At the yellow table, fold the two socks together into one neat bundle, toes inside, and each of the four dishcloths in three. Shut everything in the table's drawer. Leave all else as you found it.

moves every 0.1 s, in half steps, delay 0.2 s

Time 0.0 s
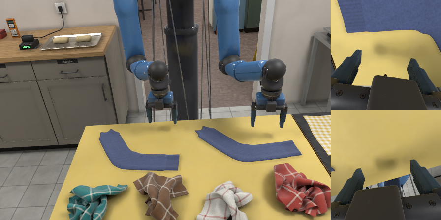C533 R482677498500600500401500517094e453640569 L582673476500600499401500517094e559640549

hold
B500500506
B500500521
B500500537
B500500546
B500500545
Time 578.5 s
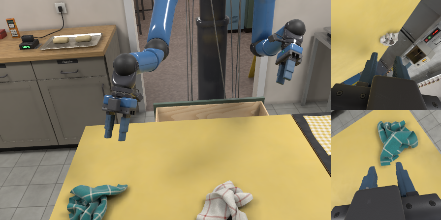C533 R447642428479583448408500538040e480612533 L596632487464556425525429434033e606641597

hold
R502502502 L500502500
R502512502e500516500 L500512502e500514500
R500528500e500530498 L502528502e500532500
R500540500e500540500 L502540500e500542500
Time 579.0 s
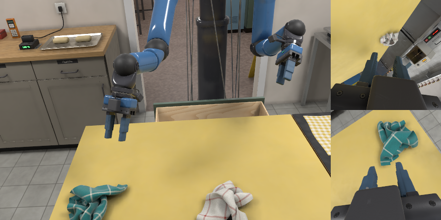C533 R447642428479583448408500538040e480612534 L596632487464556425525429434033e606641597

R500548498e500542502 L500548498e500542506
R500550500e500542502 L498550500e498540506
R500542502e500540500 L500542500e500540502
R500536502e500538500 L500536500e500540500
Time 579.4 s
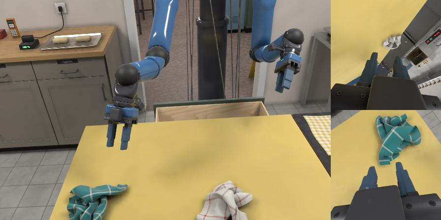C533 R447654428479583448408500538040e481622534 L596643487464556425525429434033e606652598

R500536500e500538500 L500536502e500540500
R500540500e500540500 L500540500e500540502
R500540500e500540500 L500540500e500540500
R500540500e500540500 L500538500e500540500
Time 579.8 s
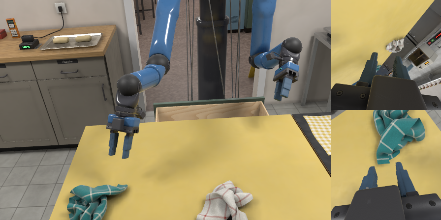C533 R447662428479583448408500538040e481631534 L596652487464556425525429434033e606660598

R500538500e500540500 L500538500e500540500
R500532500e500538498 L500532500e500540496
R500520500e500532498 L500522502e502536492
R500508500
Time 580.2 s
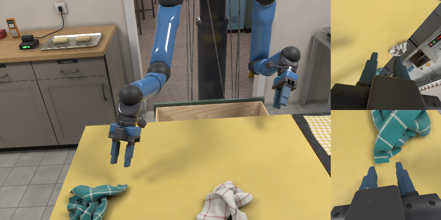C533 R447671428479583448408500538040e480640534 L596661487464556425525429434033e606669598

hold
hold
R500500502
hold
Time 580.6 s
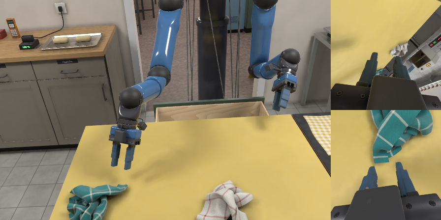C533 R447672428479583448408500538040e480642533 L596661487464556425525429434033e606672597

R500502498
R498508492
R494512482 L500500500
R492518474
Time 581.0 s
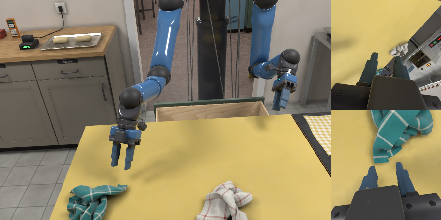C533 R447672427479583448408500538040e480641533 L596662487464556425525429434033e606671597

R490522470500500500497
R490522472
R492518476
R494516482
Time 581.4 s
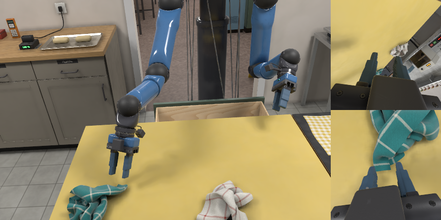C533 R445677421479583449408500538040e479635528 L596662487464556425525429434033e606671597

R496516486
R498516492
R498512496
R498512500
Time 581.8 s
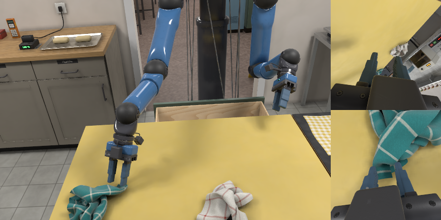C533 R444681418479583448408500538037e478631525 L596662487464556425525429434033e606671597

R498510500
R500508500
R500506498
R500506500
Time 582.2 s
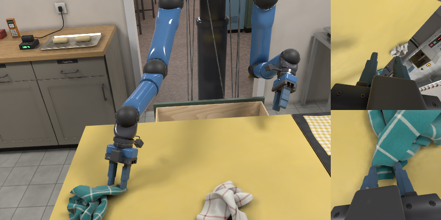C533 R444683417479583448408500538037e478630525 L596662487464556425525429434033e606671597

R500504500
hold
hold
R502500500502500500493
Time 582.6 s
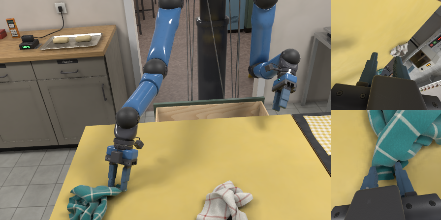C533 R444684417479583448408500538037e478630525 L596662487464556425525429434033e606671597

R504500498
R504502498
R504500500500500500490
R504500500500500500492
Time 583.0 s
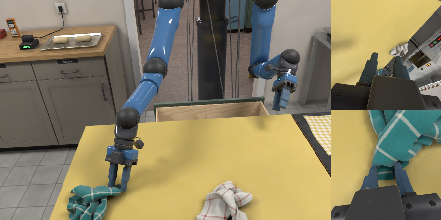C533 R444684417479583449408500538030e478629524 L596662487464556425525429434033e606671597

R504502498500500500492
R504500498
R506500498500500500497
hold
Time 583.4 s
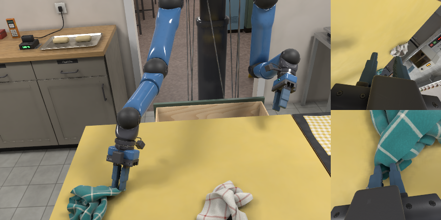C533 R445684417479583449408500538018e478629524 L596662487464556425525429434033e606671597

R504500498500500500496
R504500498
R504500498500500500497
R504500498
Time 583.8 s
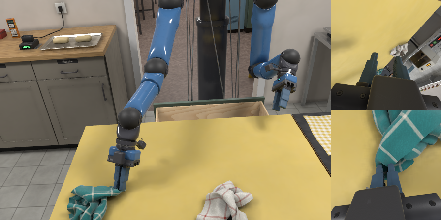C533 R446684416479583449408500539011e479629524 L596662487464556425525429434033e606671597

R504500500500500500497
R504498500
R504496498
hold
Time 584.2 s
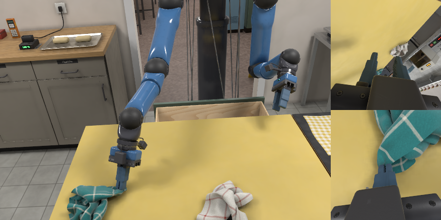C533 R447684416479583449408500539003e479629523 L596662487464556425525429434033e606671597

R502496500
hold
hold
hold
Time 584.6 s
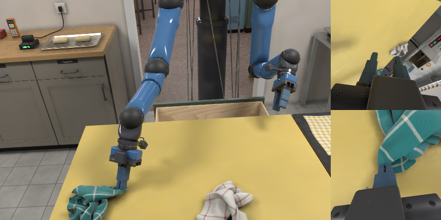C533 R448683416479583449408500539003e479629523 L596662487464556425525429434033e606671597

R500496500 L500496500
R500486500e500488500 L500486500e500488500
R500472500e500472500 L500472500e500470502
R500456500e500462500 L500458500e500460500
R500448502e500462502 L500448502e500460494
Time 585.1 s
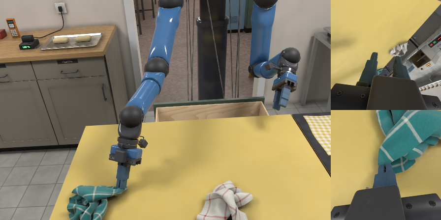C533 R448680416479583449408500539003e479626523 L596658486464556425525429434033e606669597

R500450502e500462502 L500450502e500460494
R500458500e500460500 L500458500e500460500
R500462500e500460500 L500462500e500460502
R500462500e500460500 L500462500e500460502
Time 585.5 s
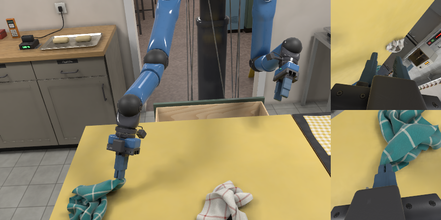C533 R448669416479583449408500539003e479617523 L596648487464556425525429434033e606660596

R500460500e500460500 L500460500e500460502
R500458500e500460500 L500460500e500460500
R500458500e500462500 L500458500e500460500
R500460500e500462500 L500460500e500460502
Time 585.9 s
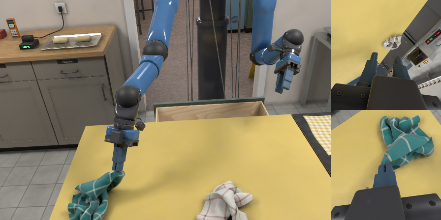C533 R448662416479583449408500539003e479610523 L596640487464556425525429434033e606653596

R500466500e500462500 L500466502e498460506
R500478500e500464500 L500478502e498464512
Re500482500 Le498480508
hold
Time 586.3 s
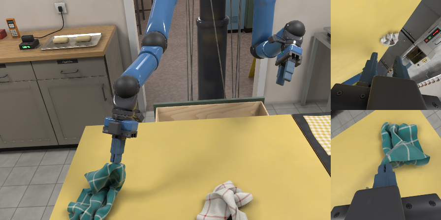C533 R448654416479583449408500539003e479601523 L596632487464556425525429434033e606644596

hold
hold
hold
hold
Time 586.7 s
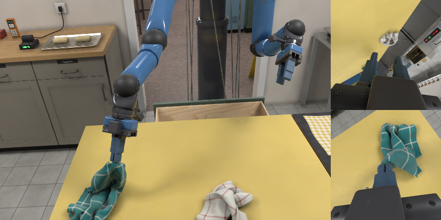C533 R448654416479583449408500539003e479599523 L596632487464556425525429434033e606642597

hold
hold
R504482508498492504500
R508464516498484510500
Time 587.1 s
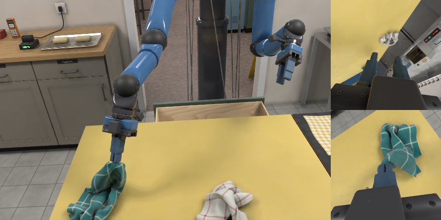C533 R448653416479583449408500539003e479599523 L596632487464556425525429434033e606642597

R514448524498478514500
R520436528498472516500
R522432532496470518500
R524434530496470518500
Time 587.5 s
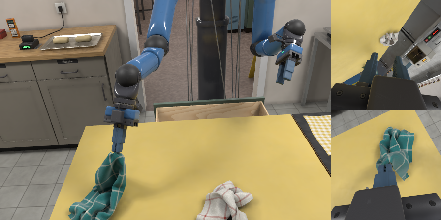C533 R450645419479581445404493526003e481606528 L596632487464556425525429434033e606642597

R526438528496470518500
R526438528496470518500
R528440528496470518500
R530442528496470518500
